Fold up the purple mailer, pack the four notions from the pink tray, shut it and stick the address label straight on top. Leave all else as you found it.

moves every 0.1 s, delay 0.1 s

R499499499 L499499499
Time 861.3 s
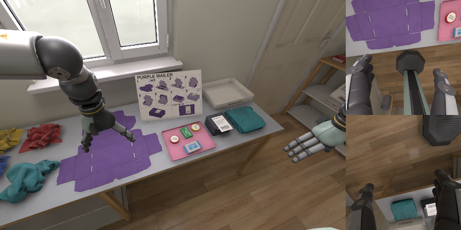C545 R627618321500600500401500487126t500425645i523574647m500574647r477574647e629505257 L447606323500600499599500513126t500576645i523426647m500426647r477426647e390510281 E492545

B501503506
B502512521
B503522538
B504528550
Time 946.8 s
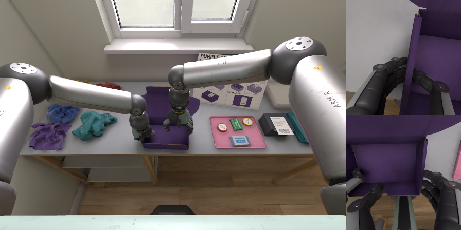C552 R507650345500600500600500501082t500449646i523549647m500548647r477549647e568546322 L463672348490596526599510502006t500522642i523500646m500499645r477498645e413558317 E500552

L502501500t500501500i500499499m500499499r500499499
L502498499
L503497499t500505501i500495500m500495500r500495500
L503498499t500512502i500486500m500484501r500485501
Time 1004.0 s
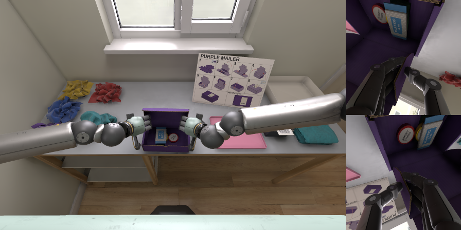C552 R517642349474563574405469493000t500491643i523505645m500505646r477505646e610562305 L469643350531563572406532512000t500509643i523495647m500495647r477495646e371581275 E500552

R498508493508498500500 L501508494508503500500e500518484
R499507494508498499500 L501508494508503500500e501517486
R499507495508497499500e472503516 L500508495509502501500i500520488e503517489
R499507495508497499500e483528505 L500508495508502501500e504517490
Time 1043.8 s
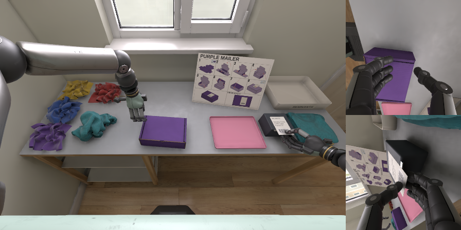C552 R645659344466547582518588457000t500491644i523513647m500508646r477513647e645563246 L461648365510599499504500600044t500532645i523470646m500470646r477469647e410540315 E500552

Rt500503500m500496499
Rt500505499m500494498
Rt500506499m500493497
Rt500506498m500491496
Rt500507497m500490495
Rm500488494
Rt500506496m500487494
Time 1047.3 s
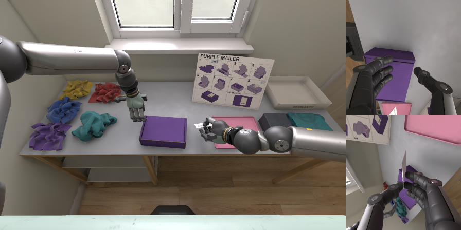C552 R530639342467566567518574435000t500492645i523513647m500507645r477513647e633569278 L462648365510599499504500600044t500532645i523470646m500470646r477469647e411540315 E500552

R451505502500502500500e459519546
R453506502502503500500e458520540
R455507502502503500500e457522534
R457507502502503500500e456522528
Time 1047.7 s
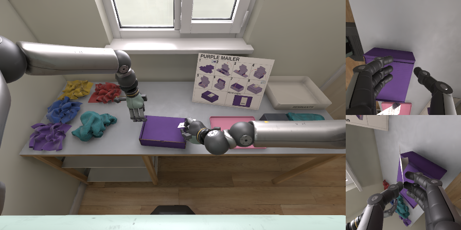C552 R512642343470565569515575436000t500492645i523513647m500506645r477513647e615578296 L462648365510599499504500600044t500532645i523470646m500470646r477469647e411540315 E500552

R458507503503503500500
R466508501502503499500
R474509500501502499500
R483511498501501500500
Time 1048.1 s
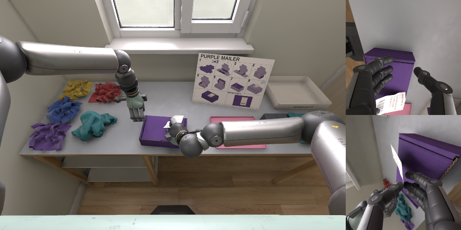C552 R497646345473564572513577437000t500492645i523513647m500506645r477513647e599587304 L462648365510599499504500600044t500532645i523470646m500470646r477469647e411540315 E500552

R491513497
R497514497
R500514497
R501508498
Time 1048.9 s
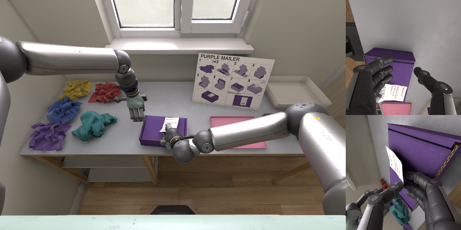C552 R494653344473563573513577437000t500492645i523513647m500506645r477513647e593583308 L462648365510599499504500600044t500532645i523470646m500470646r477469647e411540315 E500552

hold
R501500498
hold
hold
hold
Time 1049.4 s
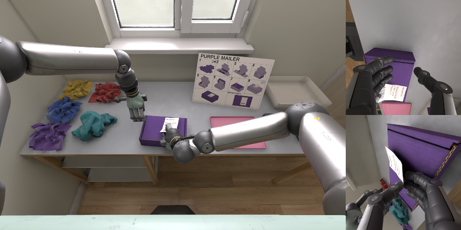C552 R495653343473563573512577437000t500492645i523513647m500506645r477513647e593582308 L462648365510599499504500600044t500532645i523470646m500470646r477469647e411540315 E500552

R500500498501499503500
R501500498501498506500
R501499499500497508500
R501500498500497508500
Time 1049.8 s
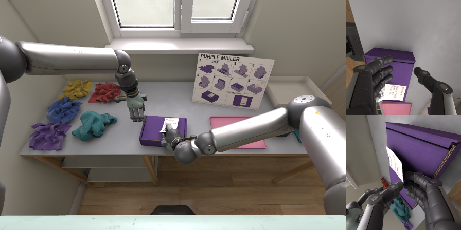C552 R494653343468561572509578438000t500492645i523513647m500506645r477513647e592574312 L462648365510599499504500600044t500532645i523470646m500470646r477469647e411540315 E500552

R502499498501497507500
R501499498501497507500
hold
R501499499500500502500
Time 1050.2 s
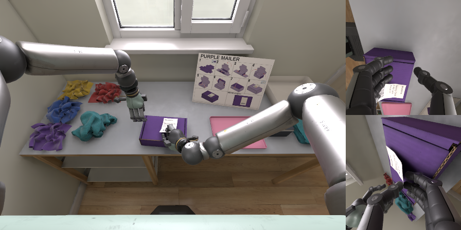C552 R494653342458557571503579439000t500492645i523513647m500506645r477513647e591569314 L462648365510599499504500600044t500532645i523470646m500470646r477469647e411540315 E500552

hold
hold
R500500498500499500500e504506497 L517501501498501501500
R499500497e507509495 L534503504496502503500
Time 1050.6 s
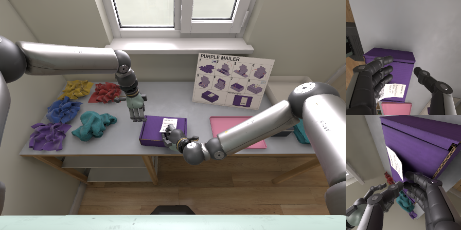C552 R494653343458556571503579439000t500492645i523513647m500506645r477513647e592570313 L462648365510599499504501600044t500532645i523470646m500470646r477469647e414540316 E500552

R500499498500499500500e507508495 L542503506496502504500
R501499498500498500500e507507495 L540503506496502504500
R500499497e507507495 L539504505496502504500
R499499496e505506496 L538504505496502504500
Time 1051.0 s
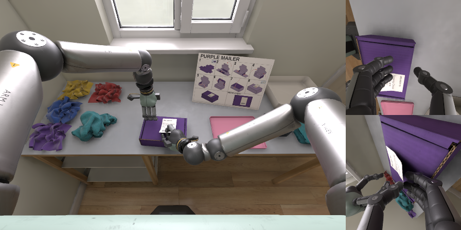C552 R494653342456557570504579439000t500492645i523513647m500506645r477513647e594573311 L479650368505600492507508599044t500532645i523470646m500470646r477469647e437544321 E500552

R499499498500499500500e503505497 L535504504496501504500
R500499499 L530504503497501503500
L520507501499501502500
L511508500500501501500
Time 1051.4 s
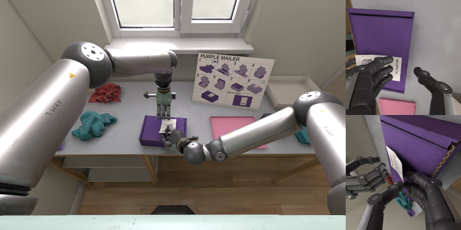C552 R494653342456557569505579439000t500492645i523513647m500506645r477513647e595574310 L494652370499599486509514599044t500532645i523470646m500470646r477469647e459550320 E500552

L503510498
L500510497
L498511497
L499510497
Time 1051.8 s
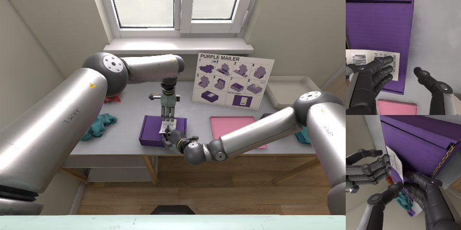C552 R494653342456557569505579439000t500492645i523513647m500506645r477513647e595574310 L496658369499599486509514599044t500532645i523470646m500470646r477469647e462554319 E500552

L499505497
L499503497r500501500
hold
hold
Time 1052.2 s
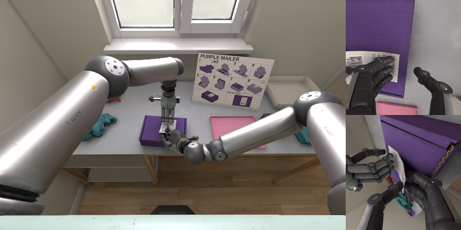C552 R494653342456557570505579439000t500492645i523513647m500506645r477513647e595574311 L496658370499599486509514599044t500532645i523470646m500470646r477469646e462555319 E500552

hold
hold
R499499499 Li500499501
Lm500499501
hold
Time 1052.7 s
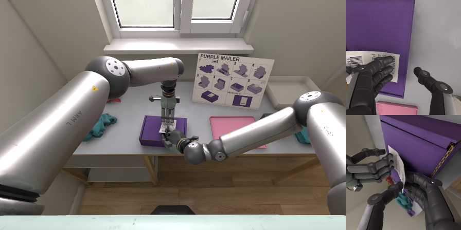C552 R494652342456557570505579439000t500492645i523513647m500506645r477513647e595574311 L496658370499599485509515598044t500532645i523470646m500470646r477469646e462555319 E500552

hold
Li500498501
Rt500503499m500495498 L499504498
R498498500t500501500m500498499e502503498 L499506497
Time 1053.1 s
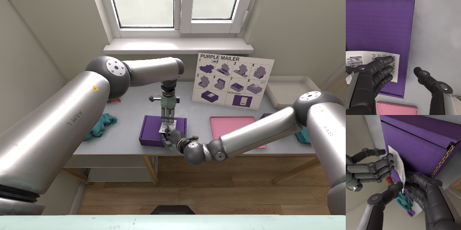C552 R494652342456557570505579439000t500492645i523513647m500506645r477513647e595574311 L496658370499599485509515598044t500532645i523470647m500470647r477469647e463555319 E500552

R499496500t500499500m500501500e505505496 L499508497
R499495500i500501500r500501500e506506495 L499509497
R499496500t500499500i500502500m500501500r500502500e506506495
R499495497499499500500t500498500m500501500e506503496
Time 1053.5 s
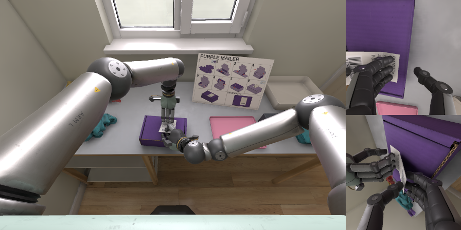C552 R494651343456557570505579439000t500491645i523514647m500508646r477514647e598576309 L496659370499599485509515598044t500532645i523470646m500470646r477469646e463556319 E500552

R498495492498499500500t500496500i500504500m500503500r500504500 Li500497501
R497495486496499500500t500491500i500507500m500507499r500507500
R497494481495499500500t500490500i500507500m500509499r500507500 Lr500502501
R497493478494499500500i500504500m500509498
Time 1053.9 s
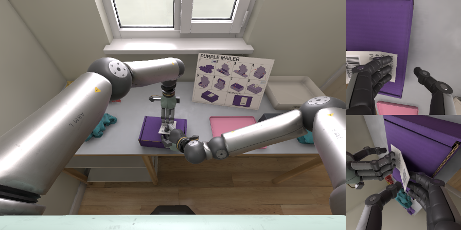C552 R494649339456560567505576435015t500485645i523519647m500517648r477520647e600576307 L496659369498599484509517598050t500532645i523464647m500464647r477464647e463556319 E500552

R497494477494498500500i500501500m500506497r500501500 Li500505500m500506500r500508500
R497496482t500497500i500499500r500499500 Li500508500m500509500r500511500
Rr500498500 Li500511499m500511499r500514499
R499499494499500500500m500501499r500498500 Li500511499m500508499r500510499
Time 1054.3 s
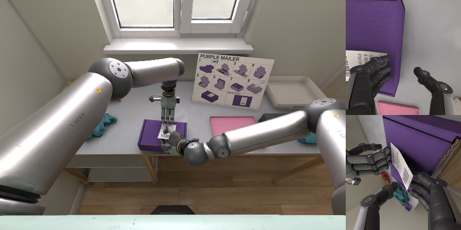C552 R493648333454563563506573432026t500480645i523520647m500522645r477520647e602577307 L496659369499599483509517598047t500532645i523466647m500467647r477467647e464556319 E500552

R500500500i500499500 Lm500508499r500510499
Rm500499501 Li500507499r500509499
Rm500498501 Lm500507499
Rm500497501 Li500507499m500507500r500509499
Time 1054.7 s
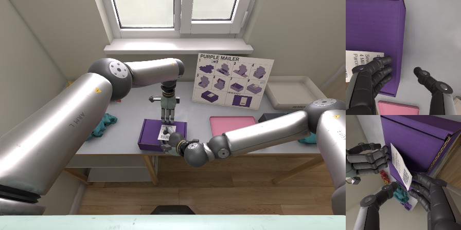C552 R493648334454563563506573432025t500479645i523519647m500522646r477519646e602577307 L496659369499599484509516598045t500532645i523468646m500469646r477469646e464556320 E500552

hold
Rm500498501 Li500506500
Rm500498501
Li500504500r500506500
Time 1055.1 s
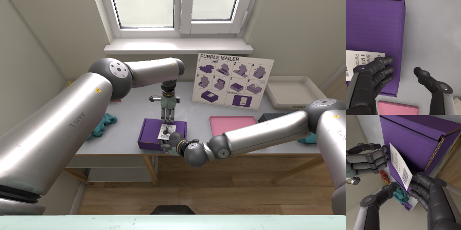C552 R493648334454563563506573432023t500479645i523519647m500520647r477519646e602577307 L496658369499599484509516598042t500532645i523471646m500472646r477471646e464556320 E500552

Rm500499500 Lm500503501r500505500
Lm500502501r500504500
L499509501i500503501
L499504501i500502501m500501501r500503501
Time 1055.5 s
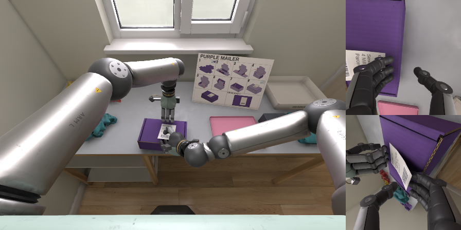C552 R493648334455563563506573432022t500479645i523519647m500518647r477519646e602577307 L496658369499599484509516598043t500532645i523471646m500471646r477472646e464556320 E500552

L499497500m500501501e493500501
L499491499m500501500r500501500
R499499500 L499486496i500499500m500499500r500498500
R499500500499499500500m500501499 L498487491i500497500m500498500r500496500
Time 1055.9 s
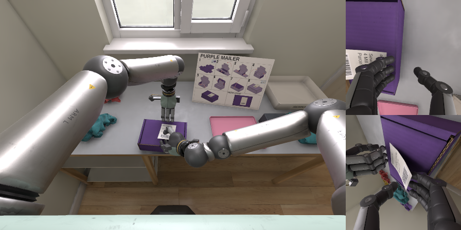C552 R493648333454563563506573431022t500479645i523519647m500518647r477519646e602577306 L496655368499599486509515598042t500532645i523473647m500472647r477474647e460553319 E500552

R499502502 L498491487m500498500r500496500
R499503504499499500500 L498494484500501500500
R499503504498499500500 L499495483
R499503504498499500500 L499497489r500499500
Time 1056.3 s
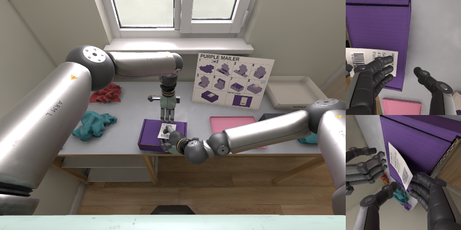C552 R493649335453565560507571430023t500479645i523519647m500519646r477519646e602576306 L496652363498599486510514598044t500532645i523470647m500470647r477470647e452549321 E500552

R499503504
R500502503499499500500m500500501 L499499498
R500500500
hold
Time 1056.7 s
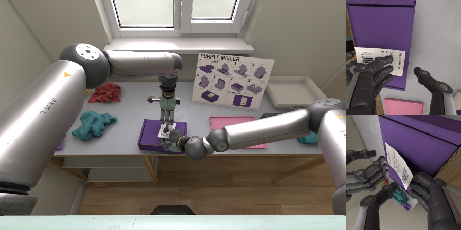C552 R493650337453565559508570429023t500479645i523519647m500520647r477519646e603576306 L496652362498599486510514598044t500532645i523470647m500470647r477470647e451549321 E500552

hold
hold
hold
hold
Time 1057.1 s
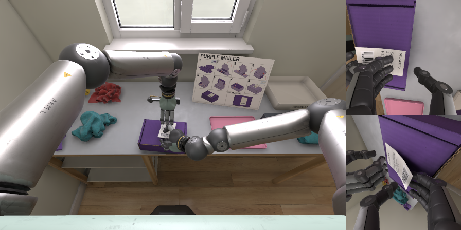C552 R493650336453566559508570429023t500479645i523519647m500519647r477519646e603576306 L496652362498599486510514598044t500532645i523470647m500470647r477470647e451549321 E500552

L499500498
hold
hold
R499499498501499500500 L499502498
R499499497501498500500 L499504498
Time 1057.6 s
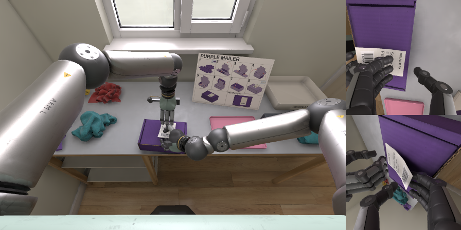C552 R493650336452565559509570429023t500479645i523519647m500519647r477519646e603576306 L496653362498599486510514598044t500532645i523470647m500470647r477470647e451549321 E500552

R499500497500498500500m500500499 L500505498
R499500497500498500500 L500505498
L500507498
L500508498
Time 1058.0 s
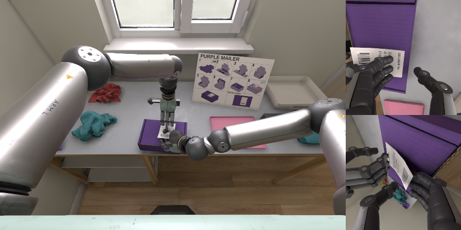C552 R492650335451565558510570430023t500479645i523519647m500519646r477519646e603576306 L496655361498599486510514598044t500532645i523470647m500470647r477470647e452551321 E500552

L499508498
L498509499
Rm500500501 L499510499
L499511499
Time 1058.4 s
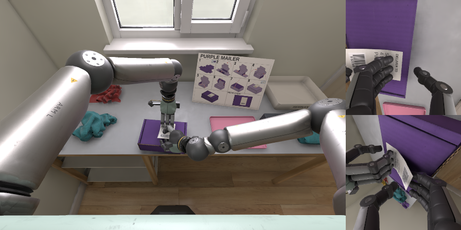C552 R493650336451565558510570430023t500479645i523519647m500519646r477519646e603576306 L496658362498599485510515598045t500532645i523469647m500469647r477469646e453553321 E500552

L499513499
L499514499
L499514498i500501500
L499514498r500501501
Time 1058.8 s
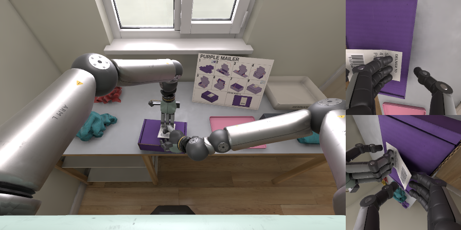C552 R492650336451565558510570430023t500479645i523519647m500519647r477519646e603576307 L496659362498599484510516598045t500532645i523469646m500469646r477469646e455554321 E500552

hold
Li500501501
Lr500502501
Li500502501
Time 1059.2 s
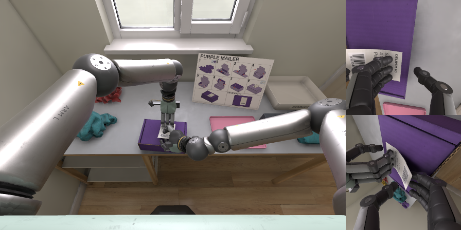C552 R492650336451565558510570430023t500479645i523519647m500519647r477519646e603576307 L496659362499599483510517598045t500532645i523469646m500469646r477469646e455555321 E500552

hold
Lm500501502r500502502
hold
R500500501 Li500502502
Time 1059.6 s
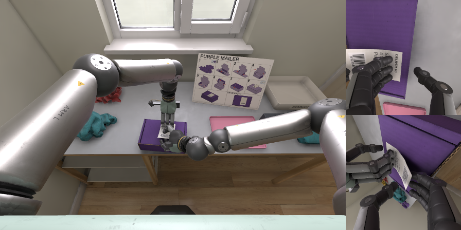C552 R492650336451565558510570430023t500479645i523519647m500519647r477519646e603576307 L496659362499599483510517598045t500532645i523469646m500469646r477469646e455555321 E500552

hold
hold
Lr500502501
hold
R499500499
